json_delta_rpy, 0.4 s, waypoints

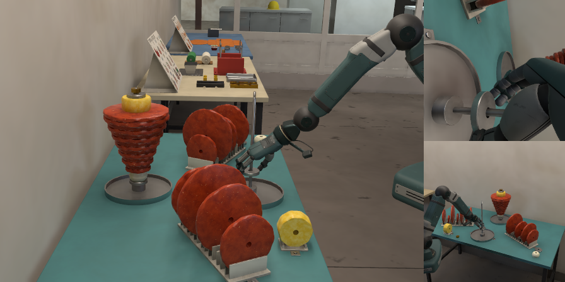R 468 442 91, 54 -3 -84, 12 99 4, 50, tips 14 15 124, 20 81 126, 5 77 125. Base. Camera -697 1335 665, 80 -51 -31, -53 -85 2

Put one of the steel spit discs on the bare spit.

{"arm": {"position": {"x": -0.6, "y": 0.3, "z": -43.3}, "rotation": {"roll": 0.1, "pitch": -0.1, "yaw": 0.1}, "grip": 0.36, "thumb": {"thumb_x": 0.8, "thumb_y": 10.1, "thumb_z": -1.0}, "index": {"index_x": 0.0, "index_y": -6.4, "index_z": -0.5}, "middle": {"middle_x": -0.2, "middle_y": -3.6, "middle_z": -0.3}}}
